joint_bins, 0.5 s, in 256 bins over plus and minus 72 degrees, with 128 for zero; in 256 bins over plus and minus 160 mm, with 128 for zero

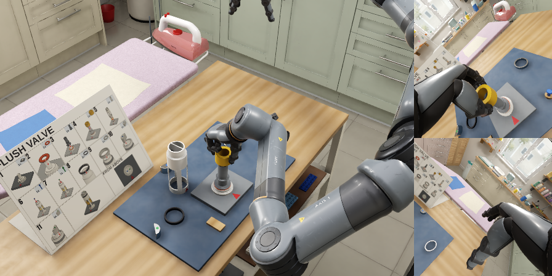R joints 61 72 -27 97 -109 89 -148, 585 -231 1302, 0 0 -100, 100 0 0, 96, tips 17 -13 122, 29 106 123, 6 107 125, -18 107 121. L joints 37 51 -58 123 27 -70 56, 526 66 1021, 0 1 -100, -94 33 0, 43, tips 17 -17 123, 26 -78 125, 6 -76 125, -13 -42 59. Torso joints 785. Base. Camera 143 916 1940, 34 -65 -68, -89 -45 0

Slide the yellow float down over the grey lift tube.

128 128 128 128 128 128 128 255 128 128 128 128 128 128 128 128 128 128 128 128 126 126 126 123 125 132 128 73 129 123 127 128 130 128 128 131 128 128 128 127 128 128 128 128
